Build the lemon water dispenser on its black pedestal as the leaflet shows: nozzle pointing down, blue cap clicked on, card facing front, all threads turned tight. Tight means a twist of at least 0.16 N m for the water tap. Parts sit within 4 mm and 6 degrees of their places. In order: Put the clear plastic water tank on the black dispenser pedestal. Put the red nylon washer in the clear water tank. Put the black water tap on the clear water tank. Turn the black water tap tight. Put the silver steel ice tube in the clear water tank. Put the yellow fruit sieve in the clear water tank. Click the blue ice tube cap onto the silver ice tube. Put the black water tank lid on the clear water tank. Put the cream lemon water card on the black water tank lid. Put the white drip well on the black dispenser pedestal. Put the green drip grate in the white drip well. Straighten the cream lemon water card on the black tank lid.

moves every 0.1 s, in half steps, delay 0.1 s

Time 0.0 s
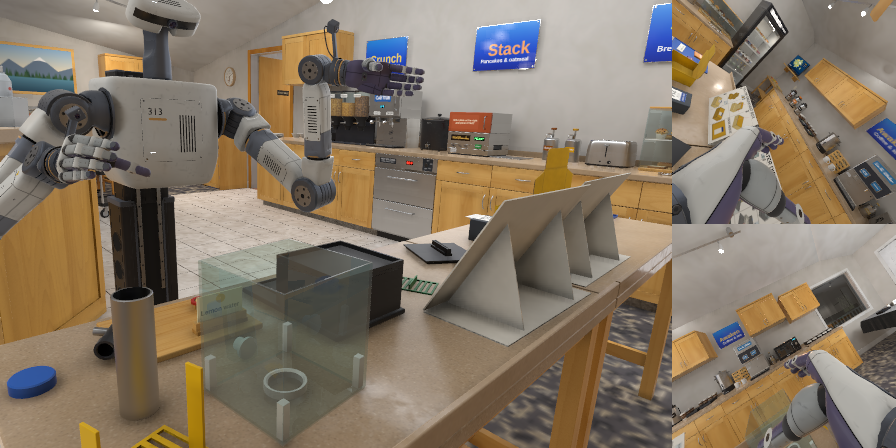C514 R416521434598516490497461408096t515488623i521606624m504606625r487607622l472604602e306570485 L535474513550509414414495449096t515512623i521394624m504394625r487393622l472396602e488550557

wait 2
Li501500500r500511501l500502501
Li502500500m501500500r500542494l502524507
Li502500500m502500500r502563467l506554496
Lr503550448l507560468
Ll505537455
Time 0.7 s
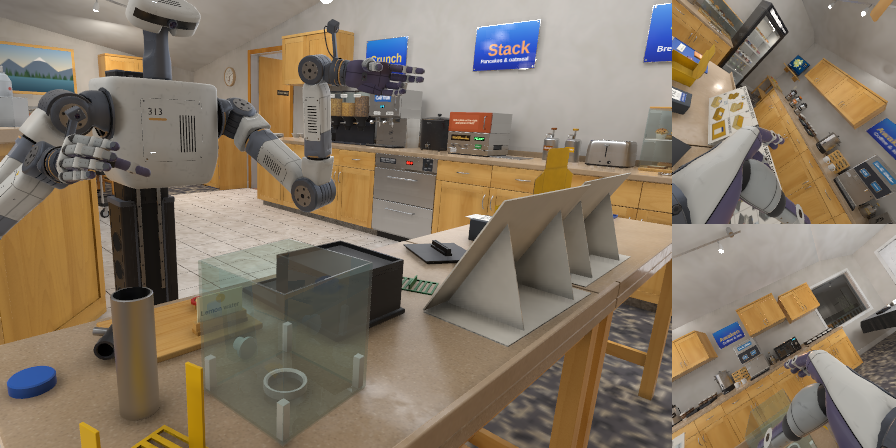C514 R416521434598516490497461408096t515488623i521606624m504606625r487607622l472604602e306570485 L535474513550509414414495449096t515512623i523395624m506394625r489458590l477451597e488550557

Ll501510466
Ll500500486
Lr500499495l500499494
hold
Ri501500500r500489501l500498501 Lr500500498
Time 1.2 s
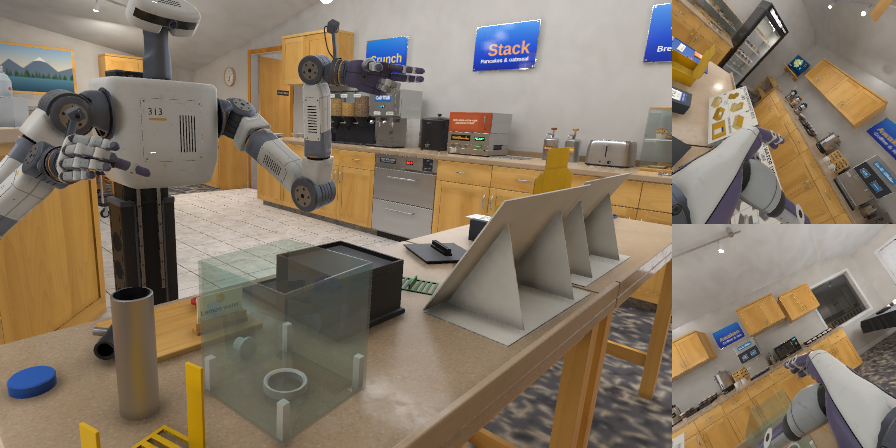C514 R416521434598516490497461408096t515488623i521606624m504606625r487607622l472604602e306571485 L535474513550509414414495449096t515512623i523394624m506394625r490460568l478461561e488550557

Ri502500500m501500500r500458494l502476507 Lr500500499
Ri502500500m502500500r502437467l506446496
Rm502500500r503451448l507440468
Rl505463455
Rl501490466
